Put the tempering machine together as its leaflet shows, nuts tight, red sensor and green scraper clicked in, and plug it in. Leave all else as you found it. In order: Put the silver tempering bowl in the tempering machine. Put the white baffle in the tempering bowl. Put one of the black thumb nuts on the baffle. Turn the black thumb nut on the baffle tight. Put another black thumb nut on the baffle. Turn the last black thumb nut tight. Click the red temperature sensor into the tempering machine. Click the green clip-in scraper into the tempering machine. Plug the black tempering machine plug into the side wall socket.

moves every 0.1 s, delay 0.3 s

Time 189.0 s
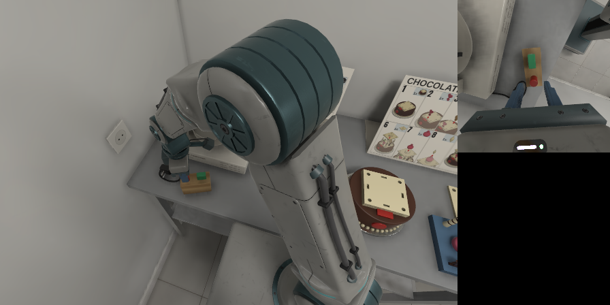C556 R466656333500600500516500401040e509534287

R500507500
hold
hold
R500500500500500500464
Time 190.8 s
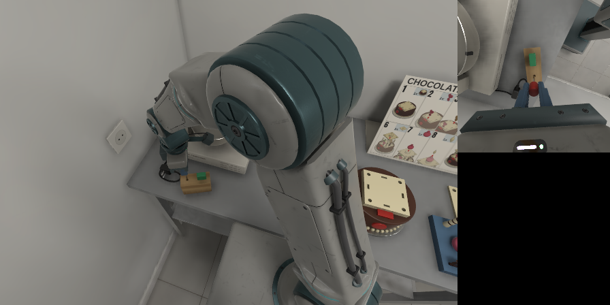C556 R467647333500600500515500401018e513531284

R508476548500512500500
R509481551500512500500
R508482552500511500500
R509482551500511500500
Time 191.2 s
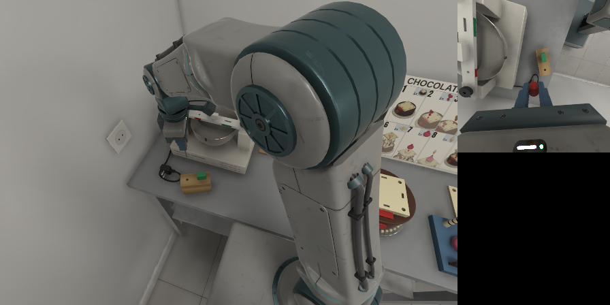C556 R468630346500600500502500400018e516530284

R508484549500511500500
R507491544501510500500
R506500536501508500500
R504506525501506500500
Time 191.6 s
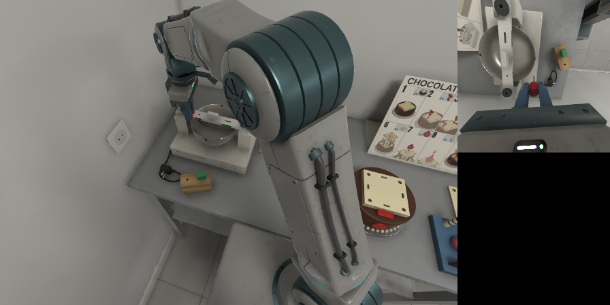C556 R472622368500600499485499401018e513536295

R503507515500504500500
R501504507
hold
hold
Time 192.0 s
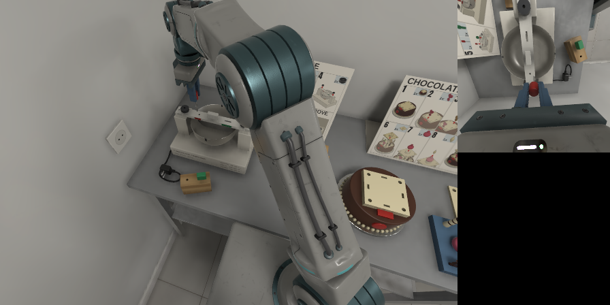C556 R474621383500600500472500404018e511543305

hold
hold
hold
hold
hold
